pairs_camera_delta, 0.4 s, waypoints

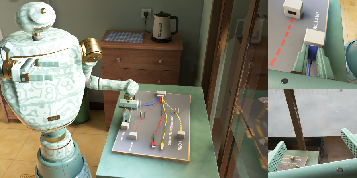R -273 -64 940, 100 2 9, 7 43 -90, 110. L -45 183 1614, -13 94 -30, -98 -9 15, 18. Base. Camera 1043, 0 -86 -52

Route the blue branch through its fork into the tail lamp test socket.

R: position x=+0 y=+1 z=-1 | L: position x=-2 y=+7 z=-8 rotation rx=-0.5 ry=+0.1 rz=+0.2 grip=-18 | base forward=+0 left=+0 turn_left=+0.0
